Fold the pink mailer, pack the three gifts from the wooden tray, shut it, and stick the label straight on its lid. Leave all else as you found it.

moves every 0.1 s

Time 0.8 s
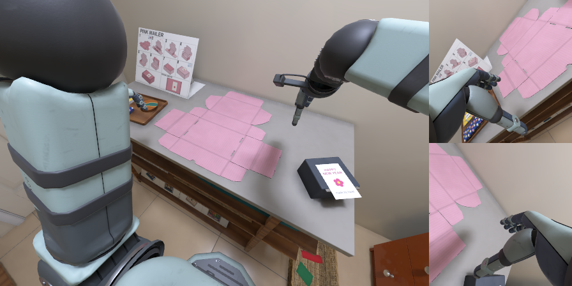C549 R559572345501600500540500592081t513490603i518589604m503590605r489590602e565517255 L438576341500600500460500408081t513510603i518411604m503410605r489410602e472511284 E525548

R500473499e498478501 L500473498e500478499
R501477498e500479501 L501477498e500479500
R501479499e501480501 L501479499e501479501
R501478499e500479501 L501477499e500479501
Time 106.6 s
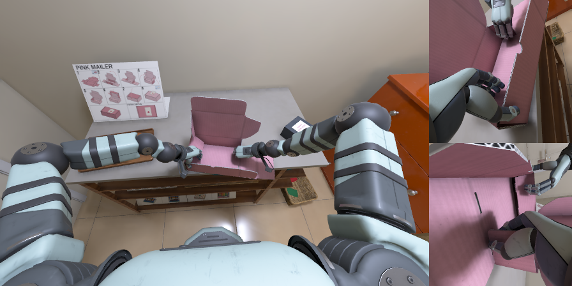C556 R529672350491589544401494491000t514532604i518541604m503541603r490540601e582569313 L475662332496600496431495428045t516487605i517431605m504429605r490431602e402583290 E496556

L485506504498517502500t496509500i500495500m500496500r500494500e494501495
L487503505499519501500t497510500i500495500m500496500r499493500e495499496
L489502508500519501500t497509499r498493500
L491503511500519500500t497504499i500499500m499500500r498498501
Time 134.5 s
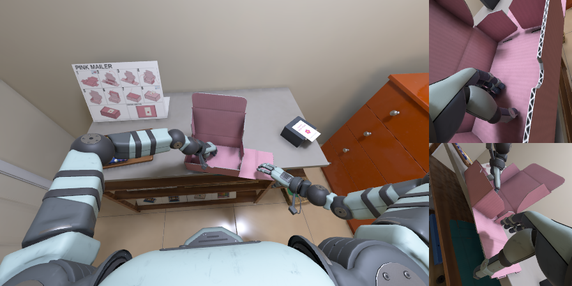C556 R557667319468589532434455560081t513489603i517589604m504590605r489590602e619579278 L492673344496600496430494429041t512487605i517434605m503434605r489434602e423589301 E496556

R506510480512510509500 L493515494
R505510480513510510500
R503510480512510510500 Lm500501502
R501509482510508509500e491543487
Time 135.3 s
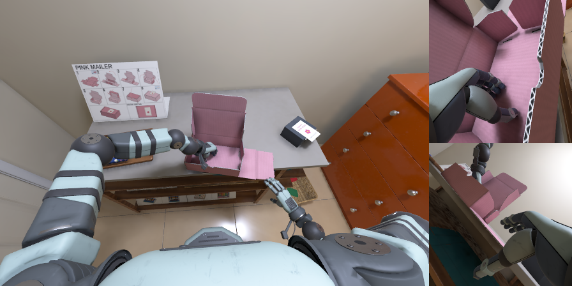C556 R560675307460566563463425555081t513489603i517589604m504590605r489590602e616610263 L492673344496600496430494429041t512487605i518434605m503434605r489434602e423589301 E496556

R501531491505504504500e482538465
R501538497503503502500e477538470
R501539506e475534477
R503525523e484520489
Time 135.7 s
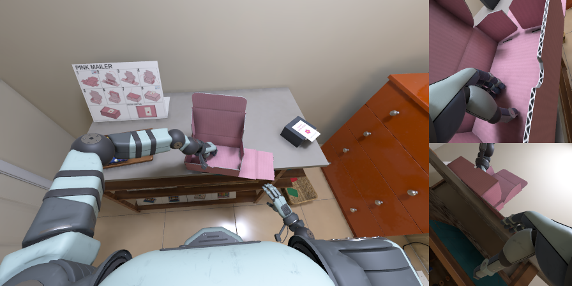C556 R561690306460561568468421552081t513489603i517589604m504590605r489590602e608625251 L492673344496600496430494429041t512487605i518434605m503434605r489434602e423589301 E496556

R506503535e498501503 Lm500502502
R506477527500499500500e518480510 L494516494i501500501
R503459511499497500500e530464509
R498452502498496499500
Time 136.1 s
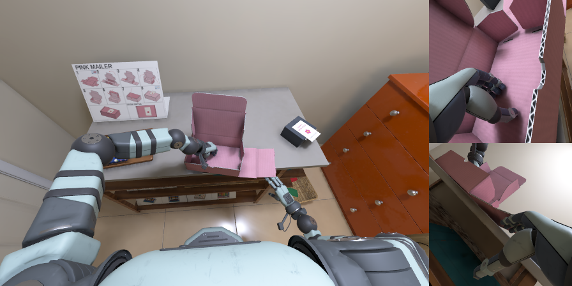C556 R563681315458562566467422553081t513489603i517589604m504590605r489590602e613619252 L492673345496600496430494429039t512487605i518436605m503435605r489434602e423589301 E496556

R493450503498494498500m499500500 Li500498501m500500502
R488451505496491497500 L493516493i500498501
R484452508493489495500 Li500497501
R480456510491488493500
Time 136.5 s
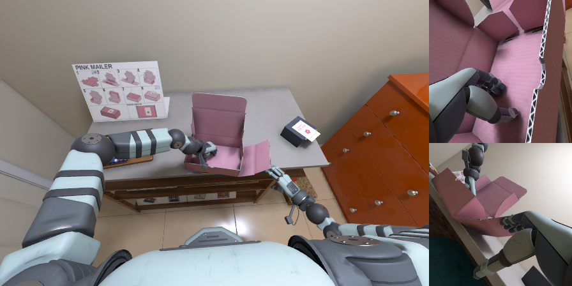C556 R557662317455569556456428553081t513489603i517587605m503590605r489590602e623598256 L492673345496600496430494429039t512487605i518436606m503435606r489434602e423589301 E496556

R478460511490487491500
R478467511488488490500i501503499 Lm500500501
R478472512487490489500 Li500496500
R477477512487491488500
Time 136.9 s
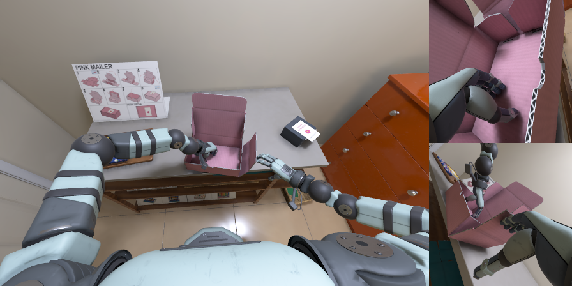C556 R549649321459584537437445555081t513489603i518588604m503590605r489590602e627582256 L492673345496600496430494429040t512487605i518435606m503434605r489434602e423589301 E496556

R477481511487492488500i501503499 Lm500500501
R476484510486493489500
R476486510485494491500
R477489509485496495500i500502499
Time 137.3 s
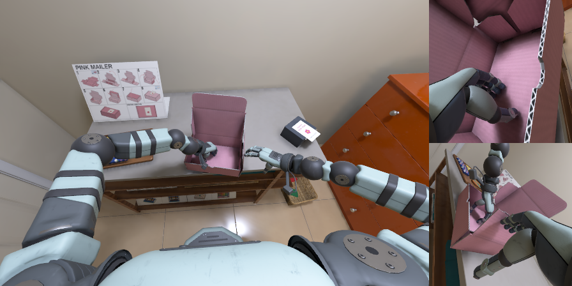C556 R540643325470594516426466558081t513489603i518589604m503590605r489590602e626582261 L492673345496600496430494429040t512487605i518435605m503434605r489434602e423589301 E496556

R481492507486498498500i500501499 Li500496500
R488497504i500502499
R494499501497500500500i500503499
Ri500503499
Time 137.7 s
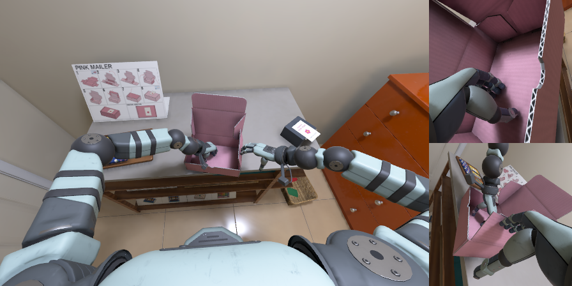C556 R536641325471595507425472560081t513489603i517585605m503590605r489590602e623585268 L492673344496600496430494429040t512487605i518435605m503434605r489434602e423589301 E496556

Ri500502499
R496502499500500500500i501501500
R490504499501504500500i501500500
R483506498501508500500i501499501 Li501496501
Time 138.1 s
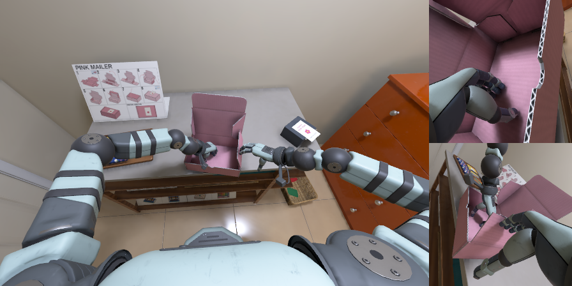C556 R535641326471595509427472562081t513489603i517584605m503590605r489590602e623586268 L492673344495600496430494429040t512487605i518435605m503434605r489434602e423589301 E496556

R479507498502510499500i501498501e494516509
R478508498502511498500t500501500i501497501m500499500r500499500e492520511
R475512498503514498500i502496501 Lm500500502
R472516498504516498500t500502501i502501501m500498500r500497500 Li500495501
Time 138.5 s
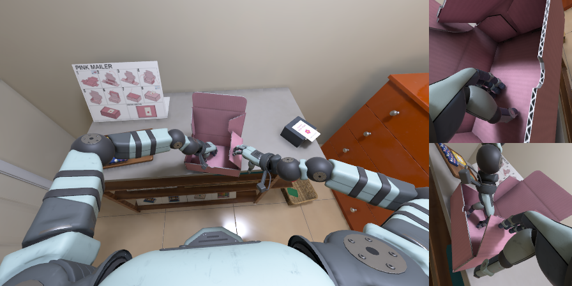C556 R527644325474595517438470572081t513490603i516579606m503589605r489589602e620593273 L492673344496600496430494429040t512487605i518435605m504434605r489434602e423589301 E496556

R474517498504516498500t500505502i501504500m500499500
R479517499504514497500t500506501i501504499m500498500r500497500
R485514500504511497500m500495500r500496500 Lm500501502
R491512501503508496500i500499499r500495500
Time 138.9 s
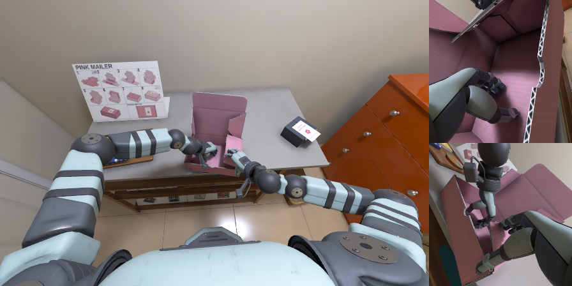C556 R518650325481594529453466582076t513495604i517582606m503585605r490584602e612608276 L493673344496600496430494429041t512487605i518434605m503434605r489434602e423589301 E496556

R495509502501505497500i500498499m500495500r500495500
R496506503500503499500t500503500i500497500m500495500r500494500
R496504504500502500500t500506500i500495500m500495500 Li500496501
R496503504500502499500t500507499i500495500m500495500r500495500
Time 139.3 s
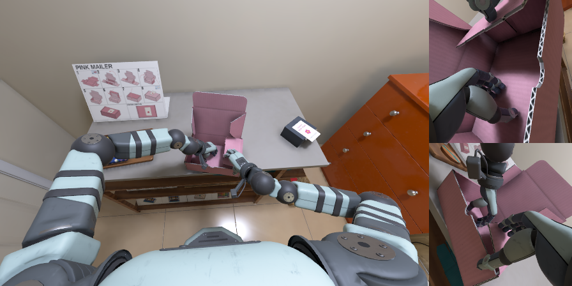C556 R516652327484594530457466583065t513501605i517578605m503580605r490578602e608614276 L493673344496600496430494429040t512487605i518435605m503434605r489434602e423589301 E496556

R497502504499502499500t500506499i500496500m500495500r500495500e495506502
R497502504498501499500t500501500i500495500m500495500r500494500e497502503 Li500495501
R497504504497500499500t500503500m500495500 Lm500501502
R496506503496500498500t500503500i500499500m501500500 L494515494
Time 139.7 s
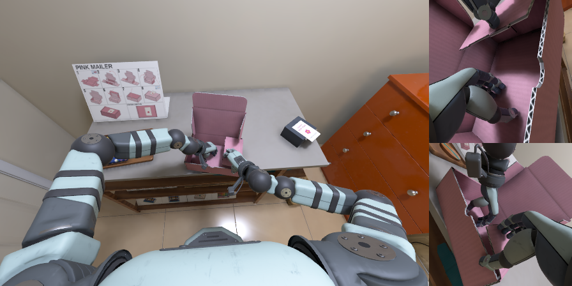C556 R515653328486595528457468585057t513504605i517573605m503574605r490573602e606615278 L493673344496600496430494429040t512487605i518435606m503434606r489434602e423589301 E496556

R496509502494499497500t500511500i500496500m500499500 Lm500502502
R497511501491499496500t501520498i500490500m500496500
R499511501490500495500t501522497i500488499m500494499r500497500 Lm500502501
R501510502489500495500t500514498i500493500m500495500e482496525
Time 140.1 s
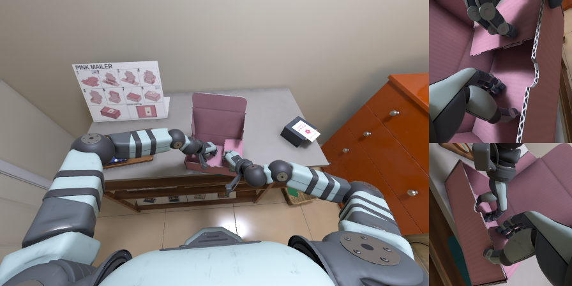C556 R515657328492598516455482587037t514518604i517563605m503572605r490571602e602615284 L492672344496600496430494429040t512487605i517435606m503434606r489434602e423589301 E496556

R503510502488500494500i500496500m500492500r500494500e480493528 Li500495500
R505510504487501493500t499503500i500499500m500494500r500492500e479495527
R508511503488498494500t498501500i500501500m500496500r500494500
R512510501491494495500t497496501i500505500m500502500r500498501 Lm500503501
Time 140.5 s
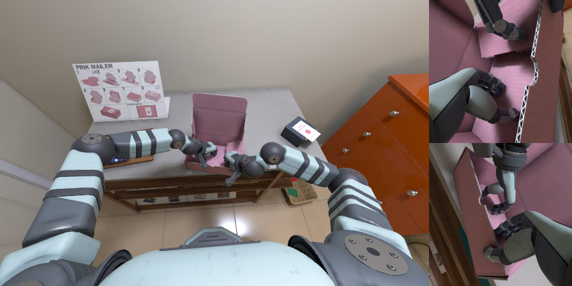C556 R518660328500600500452499588033t517518604i517562605m503566605r490567602e595612293 L493673344496600496430494429041t512487605i518434606m503433605r489434602e424589301 E496556

R516508498494489496500t496495500m500501500r500499500
R516505498497484498500t496491500i500507500m500505500r499504500 Li500496500
R514503500499481500500t497487500i500509500m500507500r499507500 Lm500504501
R512502503500480500500t497486500i500508500m500507500r498508500e516494488
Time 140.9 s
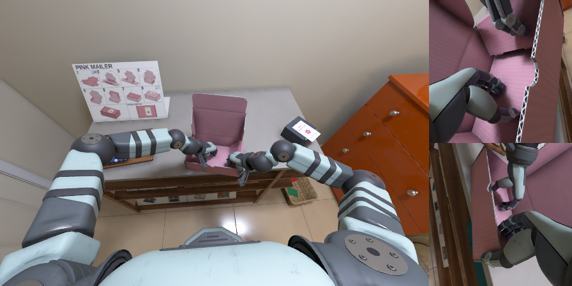C556 R523662327502600497434504575052t514507605i517571605m503572605r490574602e601609290 L493673344496600496430494429041t512487605i518434605m503434605r489434602e423589301 E496556

R510501506500481500500t498495500i501500500m500500501r498500500
R509501510500481500500t497497499i500501500m500501500r498500500 Li501496500
R507501510501484500500t500502500r499497500
R505502506501491500500t501502500i500501500m500501500r499498500 Lm500504501
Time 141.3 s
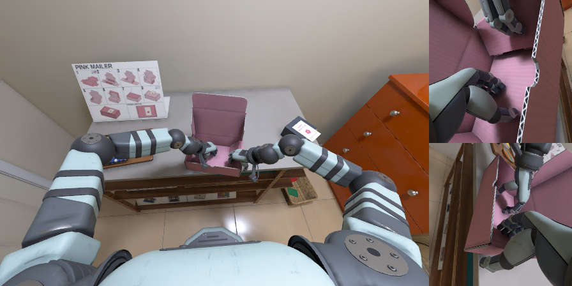C556 R526662330503600499418503557058t512503604i517573605m503574605r489576602e605606288 L493672344496600496430494429040t512487605i518435605m503434605r489434602e423589300 E496556

hold
R500501500t501502500r499497500
hold
R500501502502498499500t500501500i500499500r500499500
R501503505507494497500t500506500i500496500m500498500r500499500 L494515494
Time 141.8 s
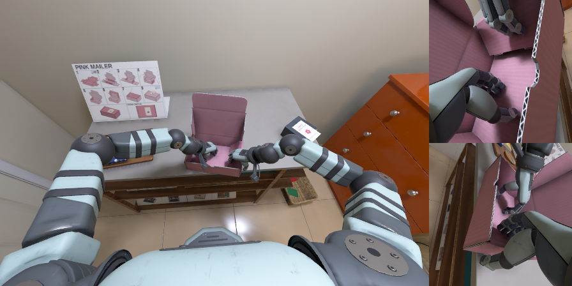C556 R526662331503600500417503555055t513505604i518573605m503574605r489576602e605606288 L493672344495600496430494429040t512487605i518435605m503434605r489434602e423589301 E496556

R502504507511491495500t500508500i500495500m500497500r500498500 Li500495501
R502504508513490495500
R502504509514489495500
R503504508514489495500t500505500i500496500m500495500r500499500e503505491
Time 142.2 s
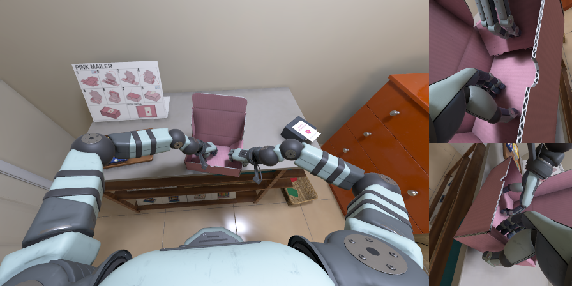C556 R527663334508598518410499543045t513512604i518569605m504572605r490574602e606606286 L493672344496600496430494429040t512487605i518435605m503434605r489434602e424589301 E496556

R503504509514490495500t500505500i500495500m500495500r500499500
R503504509513490495500
R503505509513489495500t500504499i499494499m500496499r500499500
R503505509514489495500t500504499i499494499m500496499r500499500
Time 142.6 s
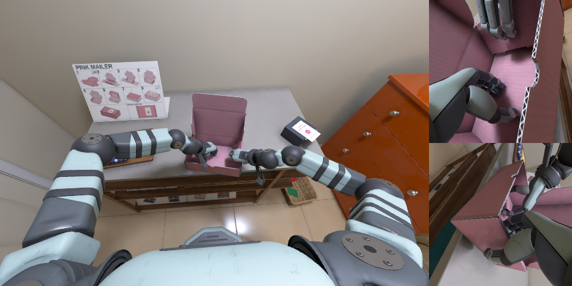C556 R528665339510592538404498528037t513517604i518566605m504567605r490573602e608608283 L493673344496600496430494429040t512487605i518435605m503434605r489434602e424589301 E496556

R503505509514490495500i499494500m500496500r500499500
R503504509513490495500t500503500m500497500r500499500
R502504508511491496500i500495500r500499500
R502502505507495498500t500503500i500494500m500498500r500499500
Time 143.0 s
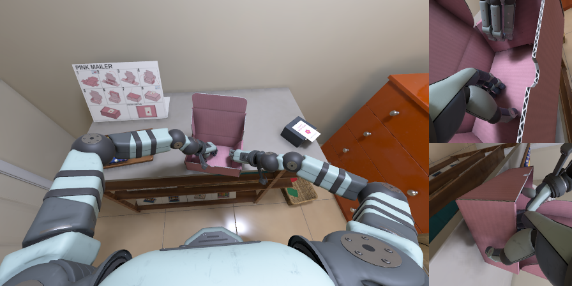C556 R529666343508582556401500513029t513521604i517563605m504563605r490572602e609608281 L493673344496600496430494429040t512487605i518435605m503434605r489434602e423589301 E496556

R501501502t500503500i500494499m500497500r500499500 Li500494501
Rt500504499i500493499r500499500
Rt500505499i500492499m500497500r500498500
Rt500506499i500492499m500497500 L493516494
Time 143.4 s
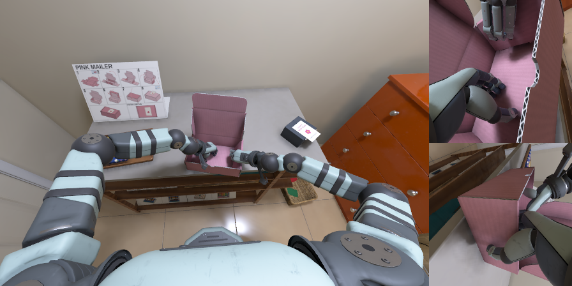C556 R529666343508581557401501512023t513524603i518561605m504561605r490571602e609608280 L493673344496600496430494429040t512487605i518435605m503434605r489434602e424589301 E496556

R500499501t500507499i500492499m500497500r500498500 Li501494500
R499498500t501508498i499492498m500496499r500498500
R499497500t501509498i499490498m500496499r500498500
R499497501t501510497i499489498m500496499r500498500
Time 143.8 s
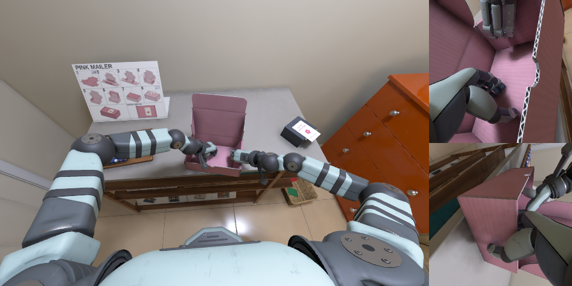C556 R529666343508582557401500513019t514527603i518558605m504557605r490568602e609608280 L492673344496600496430494429040t512487605i518435605m503434605r489434602e423589300 E496556

R499497501t500511496r500498500 L493515493
R499497500t500513496i500488497m500496499r500497500 Li500493501
Rt500515495i499487496
Rt500516495i499486496m500496499r500497500
Rt500517494m500495499r500497500
Rt500518493i500485496r500497500
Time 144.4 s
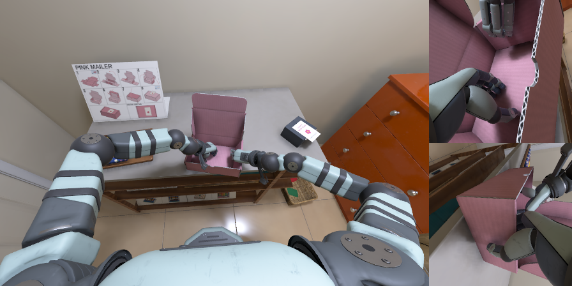C556 R529665343508582557401500513017t514527604i518558605m504556605r490564602e609608280 L492673344496600496430494429041t512487605i518434605m503434605r489434602e423589300 E496556

Rt500519492i500484495m500494498r500497500
Rt500521492i499483495r500497500
R499497500t500522491m500494498r500497500
R499496500t500523490i499482494m500493498r500497499
R499495500t501524489i499481494m500492498r500497499
